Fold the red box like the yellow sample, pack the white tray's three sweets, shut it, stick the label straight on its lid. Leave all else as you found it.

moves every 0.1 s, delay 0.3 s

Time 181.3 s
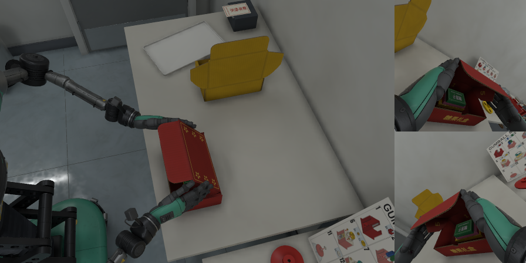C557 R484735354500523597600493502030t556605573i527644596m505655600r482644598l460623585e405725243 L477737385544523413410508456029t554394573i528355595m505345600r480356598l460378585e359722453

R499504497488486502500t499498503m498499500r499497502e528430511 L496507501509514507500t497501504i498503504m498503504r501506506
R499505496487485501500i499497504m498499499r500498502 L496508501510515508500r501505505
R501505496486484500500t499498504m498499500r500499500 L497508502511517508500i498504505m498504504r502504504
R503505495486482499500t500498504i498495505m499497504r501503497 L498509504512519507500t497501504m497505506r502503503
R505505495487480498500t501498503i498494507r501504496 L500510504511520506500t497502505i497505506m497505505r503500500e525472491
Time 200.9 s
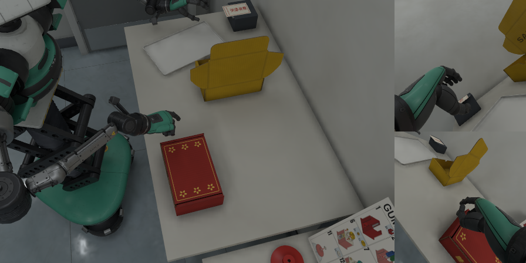C557 R475740401512599508581486557000t532578595i528610621m505540564r491538559l478537555e394684320 L507743554587548491453588509062t515492624i521416625m504414625r488415622l473416609e387691568

L518509512499488499500t500491500l500505500
L518509513499488499500t500494500i500507500m500507500r500507500l500506500
L518509512499488499500t500491500l500505500
L516508511499488499500t500497500i500505500m500505500r500505500
L510505507499492499500t500496500i500504500m500505500r500504500l500502500
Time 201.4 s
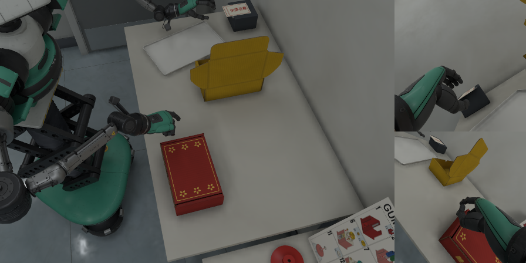C557 R475740401512599508581486557000t532578595i528610621m505540564r491538559l478537555e394684320 L517748561588546510454589497043t515482624i521424625m504423625r488423622l472424609e395697564

Lt500499500i500502500m500501500r500503500
Lt500493499i500503500m500501500
Lt500499500i500501500
Lt500496499i500503499m500502499
Lt500502500i501500500m500502500
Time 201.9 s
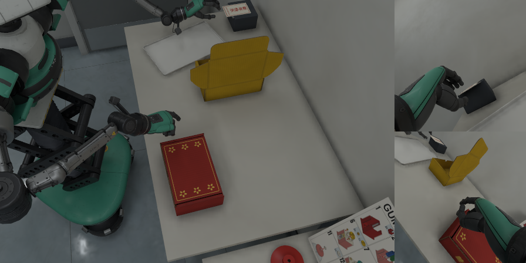C557 R475740401512599508581486557000t532578595i528610621m505540564r491538559l478537555e394684320 L522751565587546521456589489031t515476624i521431625m504429625r488431622l472429609e401702560

L507501502i500499500
L520503506
L528504507i500499500e525509482
L526503506
L517500504
L507500502
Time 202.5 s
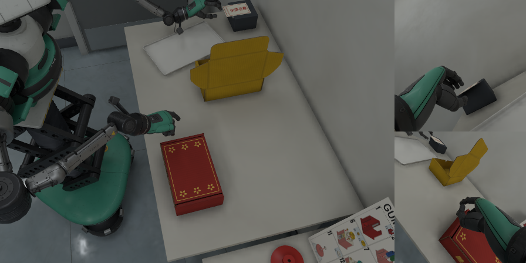C557 R474740401512599508581486557000t532578595i528610621m505540564r491538559l478537555e394684320 L526752567587546521456589489027t515474624i521432625m504432625r488431622l472429609e404704558

hold
hold
Lt500496500i500504500m500505500r500505500l500505500
hold
Li500504500m500505500r500505500l500505500
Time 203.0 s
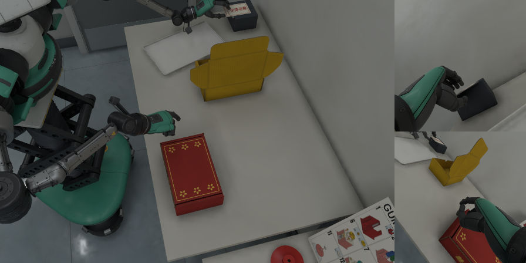C557 R475740401512599508581486557000t532578595i528610621m505540564r491538559l478537555e394684320 L534753568587546521456589489028t515475624i521432625m504432625r488431622l472429609e411707552

Lt500497500i500504500m500505500r500505500l500505500
Lt500497500i500504500m500505500r500505500l500505500
Li500504500m500505500r500505500l500505500
Lt500497500i500505500m500505500r500505500l500505500
Lt500497500i500505500m500505500r500505500l500505500
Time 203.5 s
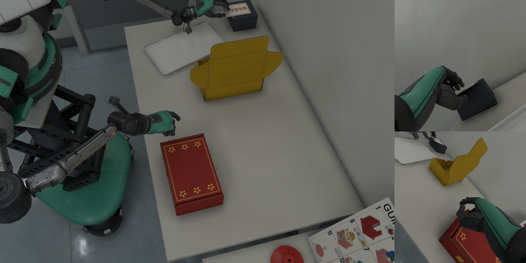C557 R475740401512599508581486557000t532578595i528610621m505540564r491538559l478537555e394684320 L534753568587546521456589489018t515470624i521437625m504438625r488437622l472436609e411707552

Lt500497500i500505500m500505500r500505500l501505500
Lt500496500i500505500m500505500r500505500l501505500
Li500505500m500500499
Lt499496500i500504500m500499499
Lt499496500i500501499
